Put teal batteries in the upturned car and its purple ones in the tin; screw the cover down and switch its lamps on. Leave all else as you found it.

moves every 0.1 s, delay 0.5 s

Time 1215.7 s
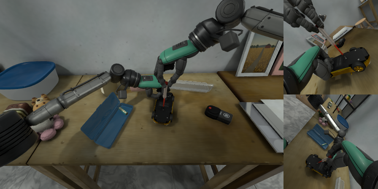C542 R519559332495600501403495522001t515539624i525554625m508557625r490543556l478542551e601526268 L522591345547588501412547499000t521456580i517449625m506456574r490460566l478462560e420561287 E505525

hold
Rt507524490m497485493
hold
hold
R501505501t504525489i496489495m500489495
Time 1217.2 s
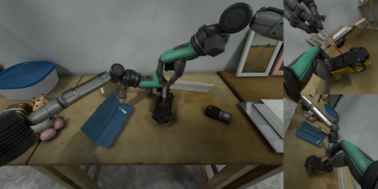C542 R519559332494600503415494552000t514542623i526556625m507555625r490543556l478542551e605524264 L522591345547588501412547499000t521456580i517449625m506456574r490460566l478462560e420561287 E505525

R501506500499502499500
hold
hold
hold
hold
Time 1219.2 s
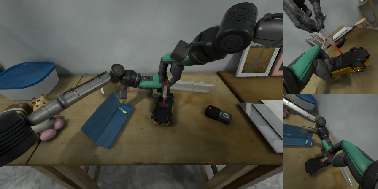C542 R519560331495600507451491587000t513543623i526556625m507556625r490543556l478542551e606518261 L522592345547588501412547499000t521456580i517449625m506456574r490460566l478462560e421561287 E505525

R500504500
R500501500498500500500
R500500500 Li499499500
R500499501
Rt504519491i495487495m499490494
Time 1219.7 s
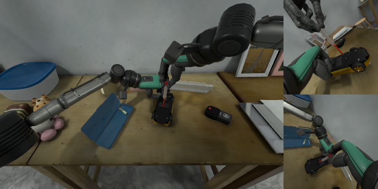C542 R519560331495600508457491590000t514543623i526556625m507556625r490543556l478542551e606517261 L522592345547588501412547499000t521456580i517449625m506456574r490460566l478462560e421561287 E505525

Rt503514494i496490497m499492496
hold
hold
R501500501502492501500
R501500501504483503500
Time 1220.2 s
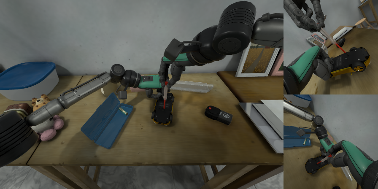C542 R519560331495600506457492590000t514543623i526557625m507556625r490543556l478542551e606517261 L522592345547588501412547499000t521456580i517449625m506456574r490460566l478462560e421561287 E505525

R502500501505479504500t502516493i496487495
R501500501505480504500t502519492i495486495m499492496
R501501502504487502500t502521490i495485494m499491495
Rt503522489i495484493
Rt503522489i496483493m500490495
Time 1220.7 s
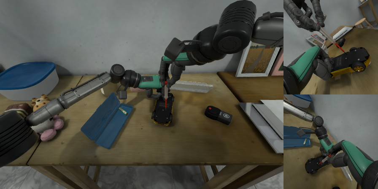C542 R519559331495600507454491588000t515543623i526558626m506555625r490543556l478542551e606517261 L522592345547588501412547499000t521456580i517449625m506456574r490460566l478462560e421561287 E505525

hold
hold
hold
Rt503521490i495482493m500494497
R499501500t504521490i495483494m500493496
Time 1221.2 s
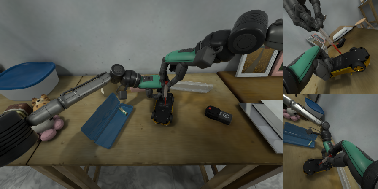C542 R520559331488599512433483573000t514544623i525558626m505554624r490543556l478542551e610522258 L522592345547588501412547499000t521456580i517450625m506456574r490460566l478462560e420561287 E505525

hold
hold
hold
R497501499
R494501497
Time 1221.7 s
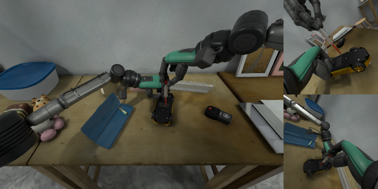C542 R520559331488599512433483573000t514545622i526558626m505551623r490543556l478542551e610522258 L522592345547588501412547499000t521456580i517449625m506456574r490460566l478462560e421561287 E505525

R492502497 Li499498500
R494502498
R497501499
hold
R500500501
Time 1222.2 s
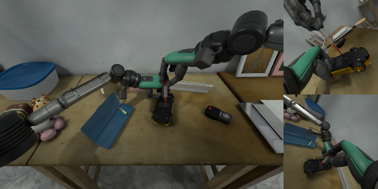C542 R519559331488599512433483573000t515545622i525559627m505551623r490543556l478542551e610522258 L522592345547588501412547499000t521456580i517450625m506456574r490460566l478462560e420561287 E505525

hold
hold
R500493501e500494499 L497495502
R501485501 L493485503499500500500
R503480501500500502500 L488474505496498498500
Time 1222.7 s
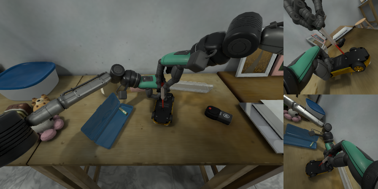C542 R516560330488599512433483573000t515545622i525559627m505551623r490543556l478542551e609522259 L522592345547588501412547499000t521456580i517449625m506456574r490460566l478462560e421561287 E505525

R506480500501500505500 L483468505491496495500i500499500
R509481501501500507500 L477469504483493492500i500501500
R509484501501500507500 L472473504476491490500i500499501e484496494
R506490502500500505500 L469475505472490488500i500499500e482498492
L469476505471489487500e482499491
L473479501471489487500i500498501
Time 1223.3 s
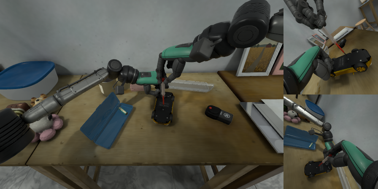C542 R517555329487598512434483573000t515545622i525559627m505551623r490543556l478542551e609519258 L519586345548588499412548497000t521456580i517451625m506456574r490460566l478462560e419559286 E505525

L478481498472489488500i500498501
R500500499 L486486494472490488500
L493491491471490488500
L499495488471489487500e486516482
L501496487471489487500e487520479
